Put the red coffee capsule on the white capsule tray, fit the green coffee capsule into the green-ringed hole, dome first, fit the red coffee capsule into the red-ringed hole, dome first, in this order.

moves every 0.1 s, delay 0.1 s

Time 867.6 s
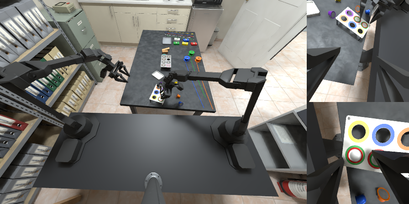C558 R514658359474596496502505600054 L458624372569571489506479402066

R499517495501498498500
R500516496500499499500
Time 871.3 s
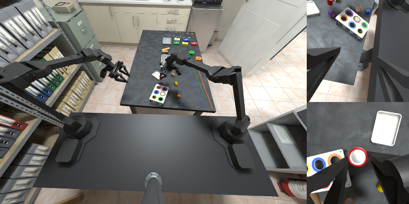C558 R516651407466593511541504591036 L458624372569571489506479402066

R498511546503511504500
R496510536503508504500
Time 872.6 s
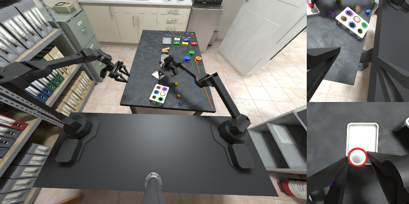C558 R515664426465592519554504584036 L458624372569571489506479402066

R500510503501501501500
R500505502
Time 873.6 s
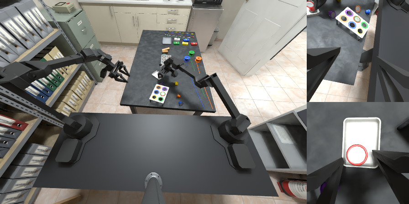C558 R515669427464592518554504584055 L458624372569571489506479402066

R499471504504500502500
R498451505506500503500
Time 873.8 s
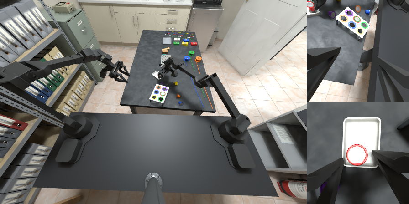C558 R515669426465592518554504584055 L458624372569571489506479402066

R499440496505499501500
R501433484504497500500
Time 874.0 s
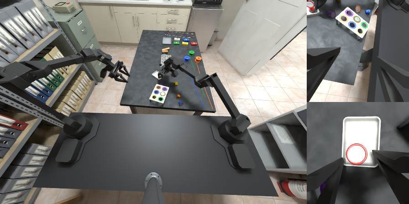C558 R515666426465592519554504584055 L458624372569571489506479402066

R502438466502494497500
R501447451500492495500
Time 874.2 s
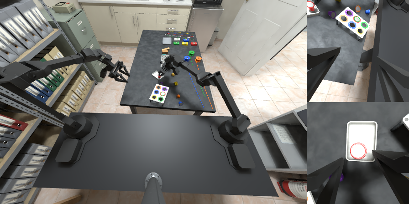C558 R517659422467593518553503585055 L458624372569571489506479402066

R500455440499491493500
R501461434499491492500
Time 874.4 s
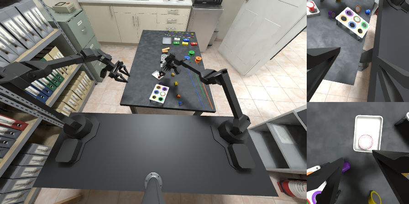C558 R517656416470594515550502587055 L458624372569571489506479402066

R503470432498491492500
R505477433497491491500
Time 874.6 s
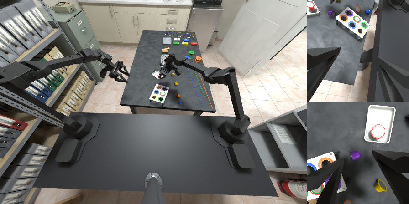C558 R518653405474596511546502589055 L458624372569571489506479402066

R506484434497491491500
R505488435498492491500
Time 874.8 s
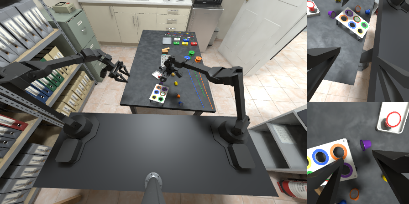C558 R519653394480598507541502591055 L458624372569571489506479402066

R503492439499492493500
R500495446499493495500
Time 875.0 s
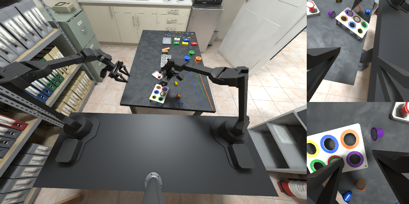C558 R520654381487599503536502593055 L458624372569571489506479402066

R498502460500495497500
R497506474500497498500
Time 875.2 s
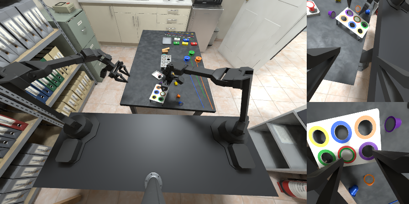C558 R520656375490600501533502594055 L458624372569571489506479402066

R497503487
hold
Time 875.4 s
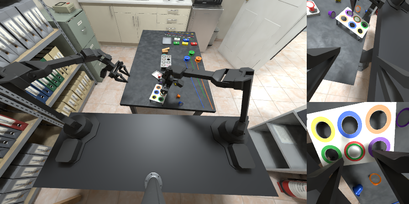C558 R520659370493600500532503595055 L458624372569571489506479402066

hold
hold
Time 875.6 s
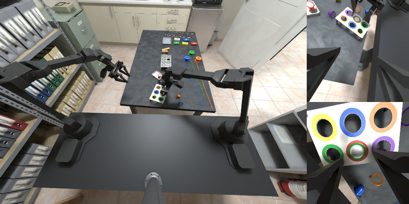C558 R520660369493600500532503595055 L458624372569571489506479402066

R496491506
R495492509503500502500
R497500509502500501500
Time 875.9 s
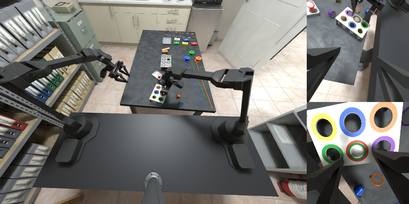C558 R520660369493600500532502595055 L458624372569571489506479402066

R500508507500500499500
R500508505500500499500
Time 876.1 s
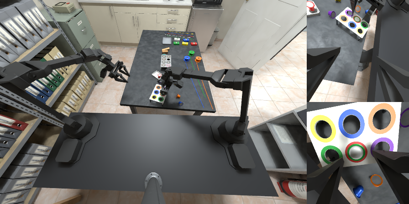C558 R520661370494600500531502595055 L458624372569571489506479402066

R499503504501500500476
hold
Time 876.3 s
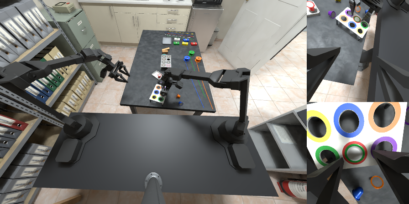C558 R521663370495600499532502595050 L458624372569571489506479402066

R497495504
hold
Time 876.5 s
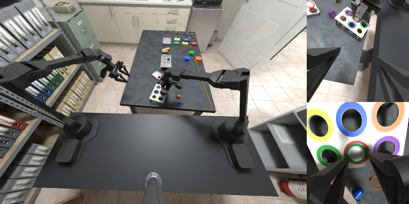C558 R520663370495600499531502595036 L458624372569571489506479402066

R498495504501500501492
hold
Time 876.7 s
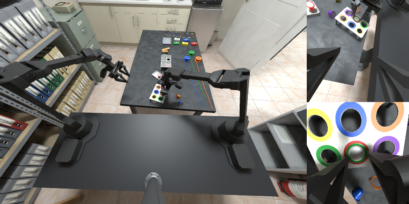C558 R520663370495600499531502595036 L458624372569571489506479402066

hold
R496486503502500503504
R495478503503500504500
R493469504504500505500
R492461505
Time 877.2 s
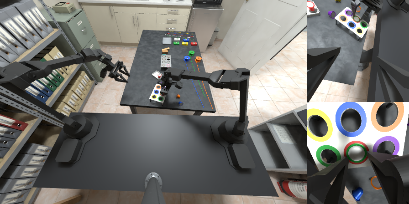C558 R520663370495600499531502595036 L458624372569571489506479402066

R492452505
R492448502
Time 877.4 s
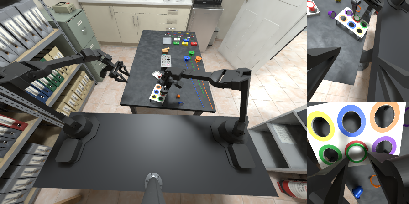C558 R520660370494600500531502595036 L458624372569571489506479402066

R490446493504498505500
R488449483504495504500
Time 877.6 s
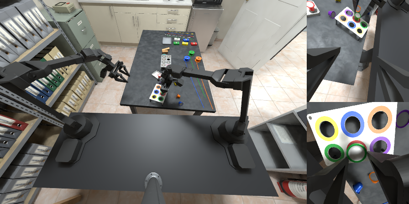C558 R520655370494600500531502595036 L458624372569571489506479402066

R485461472503493504500
R484476467503492503500
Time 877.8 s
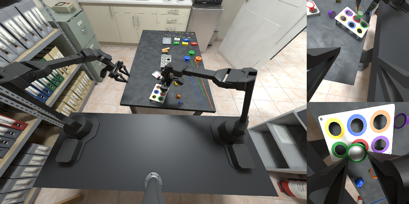C558 R518650366494600500528501596036 L458624372569571489506479402066

R487493471502493502500
R491505479501495501500
